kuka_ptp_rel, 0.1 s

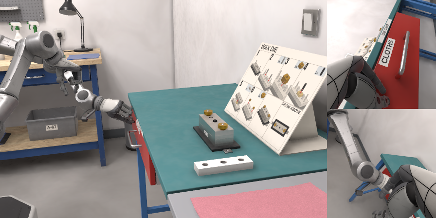R joints 34 45 -12 133 63 -97 20, 556 -221 954, 0 0 -100, 77 64 0, 16, tips 15 28 134, 16 73 135, 7 47 80, -11 43 72. L joints 76 9 -107 55 -23 -36 96, 790 -177 783, 74 0 -67, -43 77 -48, 0, tips 17 -38 134, 17 -61 135, 6 -47 80, -11 -43 71. Torso joints 641. Base. Camera 677 -1564 1278, 18 94 -31, 98 -20 -4

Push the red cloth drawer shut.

R: PTP_REL {A1 0.01, A2 -0.07, A3 -0.11, A4 -0.05, A5 -0.11, A6 0.04, A7 0.00}
R: GRIP(15.8)
L: GRIP(1.9)
